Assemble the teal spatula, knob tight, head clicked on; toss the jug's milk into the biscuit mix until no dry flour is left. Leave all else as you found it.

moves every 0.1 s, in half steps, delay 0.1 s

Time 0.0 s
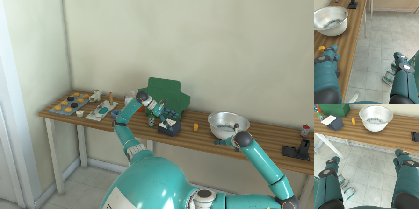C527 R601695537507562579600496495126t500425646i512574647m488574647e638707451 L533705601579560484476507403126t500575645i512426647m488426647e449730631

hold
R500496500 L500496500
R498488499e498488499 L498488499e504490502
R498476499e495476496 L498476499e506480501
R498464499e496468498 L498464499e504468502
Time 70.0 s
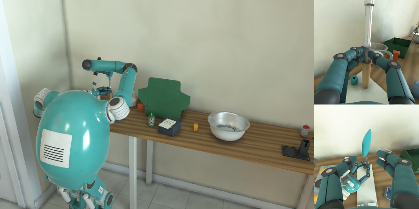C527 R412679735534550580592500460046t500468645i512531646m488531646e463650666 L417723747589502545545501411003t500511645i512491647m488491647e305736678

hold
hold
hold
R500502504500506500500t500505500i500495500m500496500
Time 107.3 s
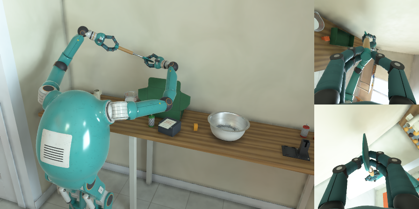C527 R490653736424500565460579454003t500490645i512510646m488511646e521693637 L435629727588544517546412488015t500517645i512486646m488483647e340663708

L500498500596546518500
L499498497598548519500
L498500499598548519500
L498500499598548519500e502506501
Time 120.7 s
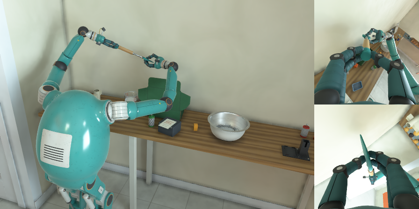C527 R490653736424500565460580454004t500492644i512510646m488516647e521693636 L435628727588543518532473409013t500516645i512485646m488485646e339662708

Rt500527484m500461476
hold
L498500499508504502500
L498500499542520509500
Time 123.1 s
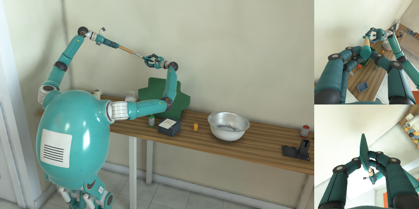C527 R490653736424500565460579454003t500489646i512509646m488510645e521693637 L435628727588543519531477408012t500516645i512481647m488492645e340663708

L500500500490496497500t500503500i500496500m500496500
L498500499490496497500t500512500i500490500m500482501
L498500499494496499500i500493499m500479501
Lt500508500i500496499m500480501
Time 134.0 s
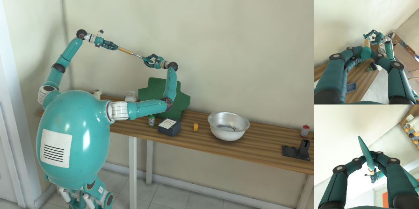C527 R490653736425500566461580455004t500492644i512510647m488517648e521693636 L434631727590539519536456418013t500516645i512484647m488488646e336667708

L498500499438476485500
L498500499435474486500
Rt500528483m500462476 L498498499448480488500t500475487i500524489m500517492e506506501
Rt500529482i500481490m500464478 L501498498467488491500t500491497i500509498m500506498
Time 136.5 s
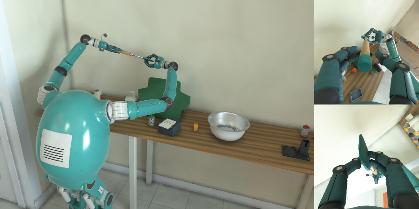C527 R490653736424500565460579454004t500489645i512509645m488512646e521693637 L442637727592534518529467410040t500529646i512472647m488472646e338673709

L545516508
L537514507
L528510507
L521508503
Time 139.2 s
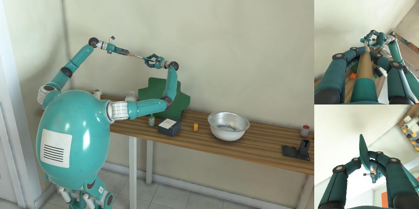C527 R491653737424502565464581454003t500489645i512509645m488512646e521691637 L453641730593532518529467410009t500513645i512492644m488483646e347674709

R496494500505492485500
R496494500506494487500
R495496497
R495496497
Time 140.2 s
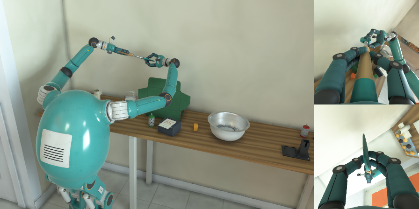C527 R491653737421509561476587456003t500490645i512510646m488512646e519687640 L454641730593532518529467410008t500513645i512493644m488483646e347674709

L506506501t500501500i500499500m500499500
Lt500502500i500498500m500498500
Lt500503500i500497500m500497500
Lt500503500i500496500m500497500
Lt500506500i500489501m500496500
Li500486502m500498500
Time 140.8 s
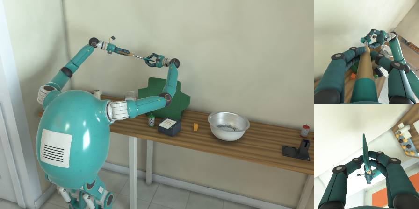C527 R491653737421509561476587456003t500490645i512510646m488512646e519687640 L454641730593532518529467410016t500517645i512490644m488479647e347674709

Li500486502m500501500
Li500494502m500501500
Li500500501
L504506500498502504500
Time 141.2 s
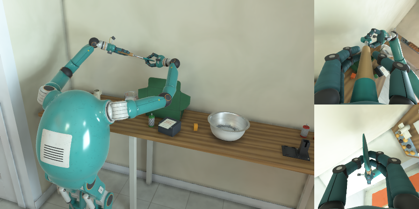C527 R491653737421509561476587456003t500490645i512510646m488512646e519687640 L454641730593533518530467410028t500522645i512476646m488478647e347674709

L505506498497502505500
L505506498497502505500
L505508498497502505500
hold
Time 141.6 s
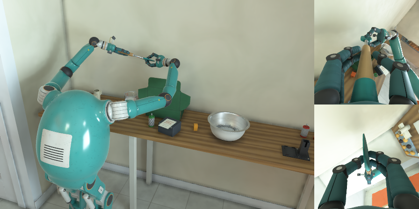C527 R491653737421509561476587456003t500490645i512510646m488512646e519687640 L454642730592535517530467411027t500522645i512478647m488478647e348673709

Lt500497501i500505500m500505500
Lt500496501
Lt500496500i500506500m500505500
Lt500494500i500506500m500506500
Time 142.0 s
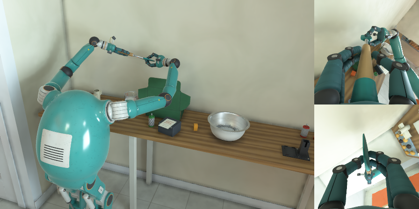C527 R491653737421509561476587456003t500490645i512510646m488512646e519687640 L454642729592537517530466411021t500520646i512482647m488482647e348673709

Lt500494500i500506500m500506500
Lt500499499i500502499m500501499
Lt500487494i500511495m500510495
Lt500474486i500521490m500520490
Lt500466480i500527486m500526487
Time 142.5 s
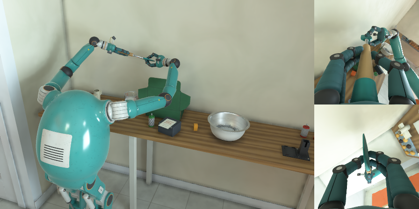C527 R491653737421509561476587456003t500490645i512510646m488512646e519687640 L454642730592537517530466411014t500517645i512485647m488485646e348673709

hold
L504504500i500527486m500523489
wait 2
L508506502
L514508503
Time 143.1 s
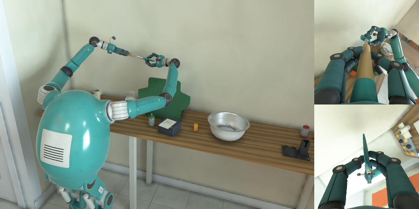C527 R491653737421509561476587456003t500490645i512510646m488512646e519687640 L454642729592537517530466411012t500515645i512486646m488487645e348673709

Rt500530481i500481491m500467479 L519510502
L521512503
L521512503
L521512503
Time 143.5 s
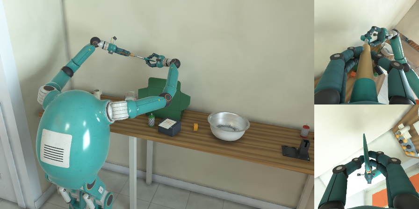C527 R492653737422509562476587456003t500490645i512510646m488512646e519687640 L456643730592537517530466411011t500515645i512486646m488487645e349673709

L519510502
L513508500
L501506498
L491502496
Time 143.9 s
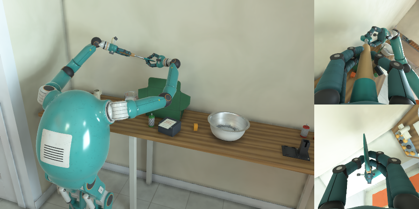C527 R492653737422509562476587456003t500490645i512510646m488512646e519687640 L457643730592537517530467411011t500515645i512486646m488487645e350673709

L487498496
L484496497
L484496497
L486496497
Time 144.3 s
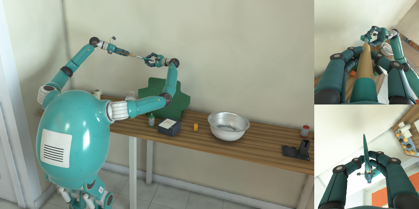C527 R490652736421509560476587456003t500490645i512510646m488512646e519687640 L454642729592536517530466411011t500515645i512486646m488488645e348673709

hold
hold
L500500500
L504502500
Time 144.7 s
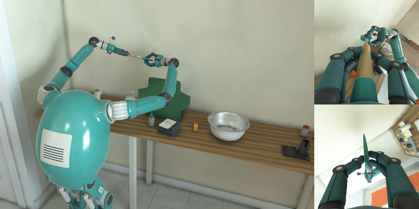C527 R489652736421509560476587456003t500490645i512510646m488512646e519687640 L453642729592536517530466411011t500515645i512485646m488488645e347673709

L504500500
hold
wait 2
Rt500516492i500490496m500482491
Rt500499500i500499500m500499500
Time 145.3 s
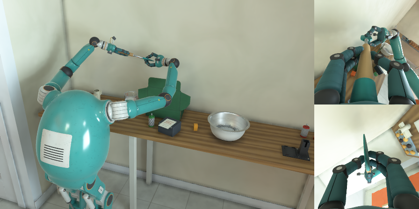C527 R490652736421509561476587456003t500490645i512510646m488512646e519687640 L454642730592537517530466411011t500515645i512486646m488488645e348673709

Rt500498500i500501500m500501500
Rt500498500i500502500m500502500
Rt500497500i500503500m500503500 Li500528485m500522490
Rt500492500i500508500m500507500
Rt500483500i500518499m500517499
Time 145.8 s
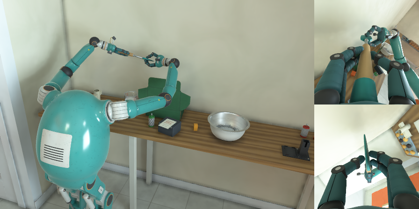C527 R490652736421509561476587456010t500487645i512513646m488516647e519687640 L454643729591537517530466411011t500515645i512486646m488488645e348673709

Rt500477500i500526499m500526499
Rt500473500i500527500m500527500
Rt500472500i500527500m500527500
Rt500472500i500526500m500526500
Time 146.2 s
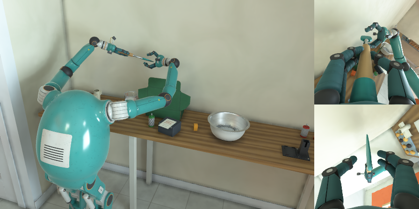C527 R490652736421509560476587456056t500464646i512537646m488539646e519687640 L454643729591537516530466411011t500515645i512486646m488487646e348673709

Rt500472500i500527500m500526500
Ri500521500m500516501
Rt500490500m500511499
Rt500494500i500505500
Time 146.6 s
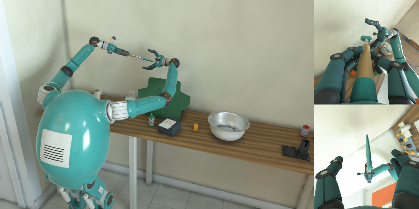C527 R490652736421509560476587456122t500430646i512569647m488570647e519687640 L454643729591537516530466411011t500515645i512486646m488487646e348673709

Rt500497499
Rt500498499m500501500
hold
hold
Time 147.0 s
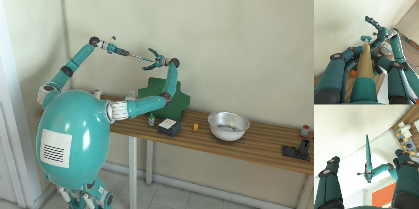C527 R490652736421509560476587456126t500425646i512574647m488574646e519687640 L454643729591537516530466411011t500515645i512486646m488487646e348673709

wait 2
L498500499
L494500504
L487502509
L479502516
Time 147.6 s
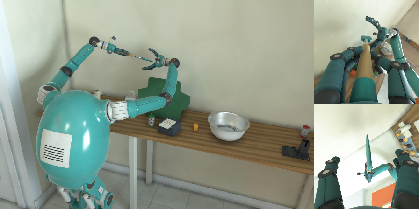C527 R490652736421509560476587456126t500425645i512574647m488574647e519687640 L452643730591537516530466411011t500515645i512486646m488487646e347673709

L468502525
L456500527502500501500
L445500527502498501500e468510502
R498502499499500497500 L436496522501494503500
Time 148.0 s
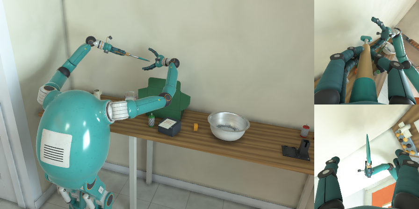C527 R490653736421509560476587456126t500425645i512574647m488574647e519687640 L443643736591538517530467411011t500515645i512486646m488487646e341675710

R496502500500500496500 L428490516503492504500
R488502501502500492500 L419482507505492504500
R479512501501500485500 L415484505504490506500
R470520503501502476500 L412480506504488506500
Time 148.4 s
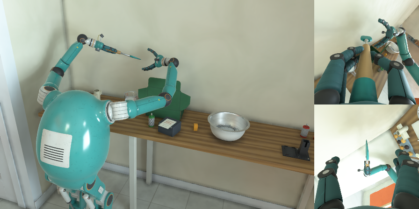C527 R489654737421513560481588456126t500425645i512574647m488574647e519687640 L428641738589540523536470412011t500515645i512486646m488487646e332674709

R462524504501502470500 L411480504504488506500
R456528503501502465500 L411480504504488506500
R454528502502502463500 L413480505503488508500
R454530504502502463500 L413480505503488508500
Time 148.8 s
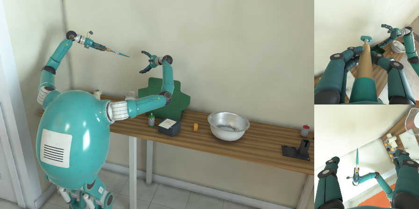C527 R479660737429532562505591458126t500425645i512574647m488574647e520684640 L407636740583544533547475415011t500515645i512486646m488487646e316670704

R454530504502502463500 L416482504504490506500
R454530504502502463500 L425484504503490504500
R452530503502502463500 L440486504503492504500
R452530503500502462500 L459490502503494504500
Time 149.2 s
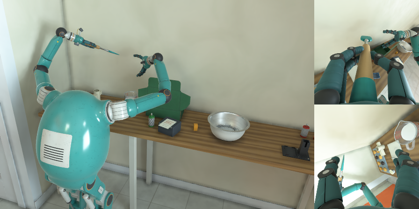C527 R470666738439548564526588459126t500425645i512574647m488574647e519681641 L391633741579546540553478418011t500515645i512486646m488487646e308668701

R454532502500502462500 L477496502
R458534504502502463500 L488498501
R461538503502502463500
R466540501502502463500
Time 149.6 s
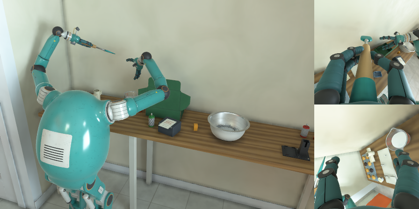C527 R461674739456562565549577460126t500425645i512574647m488574647e516677644 L387632742578547541555479419011t500515645i512486646m488487646e304667699

R471544499502502463500
R473548500502502463500
R473548500502502463500
R475548501502502463500
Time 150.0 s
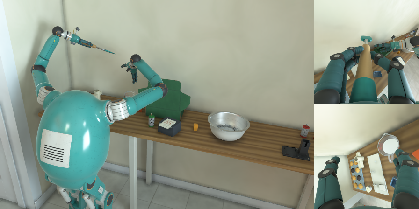C527 R455684739476570567568562460126t500425645i512574647m488574647e513674647 L387632742578547541555479419011t500515645i512486646m488487646e304667699

R475548501502502463500
R476550499500504462500
R474548499500504462500
R473548500502502463500
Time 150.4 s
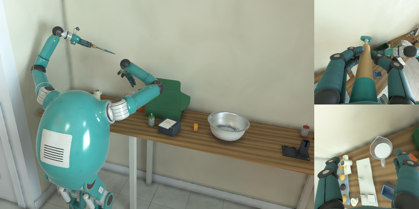C527 R450695740498573568582541459126t500425645i512574647m488574647e507673653 L387632742578547541555479419011t500515645i512486646m488487646e305667699

R473550500502502463500
R478550500501502465500
R481550502502502468500
R490550502502502472500
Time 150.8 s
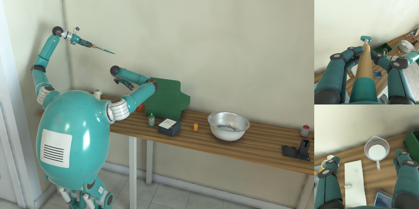C527 R445706740518570569589518458126t500425645i512574647m488574647e498673659 L387632742578547541555479419011t500515645i512486646m488487646e305667699

R502550501500502478500
R513550502499502484500
R521552503501500489500
R523548502502500492500
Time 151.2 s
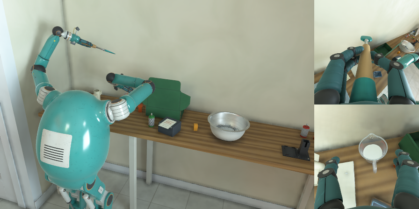C527 R446717740530566569590504457126t500425645i512574647m488574647e493677663 L387632742578547541555479419011t500515645i512486646m488487646e305667699

R523542502501500494500
R519532502500500496500
R513524502
R506512501
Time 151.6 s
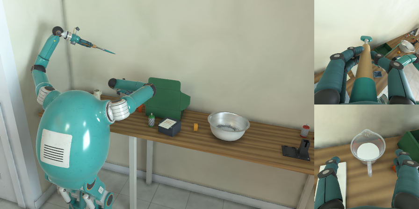C527 R451725741532564569590500457126t500425645i512574647m488574647e495681662 L387632742578547541555479419011t500515645i512486646m488487646e305667699

hold
R500500500
hold
Lt500469481i500529484m500522490
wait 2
R504506506
R507514512
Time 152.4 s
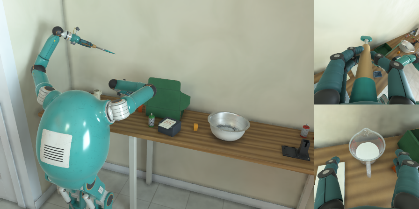C527 R451726741532564569590501457126t500425645i512574647m488574647e496682661 L387632742578547541555479419011t500514645i512486646m488487646e304667699

R512524521
R516530532501502498500
R517532533
R514530531500500500500
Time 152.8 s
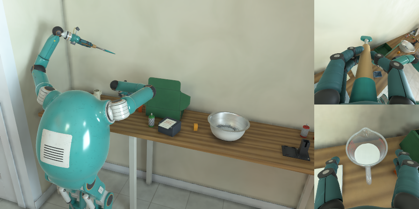C527 R454731746533564569590500457126t500425645i512574647m488574647e494685662 L387632742578547541555479419011t500514645i512486646m488487646e304667699

R514526527
R512520521
R506514514
R503508508
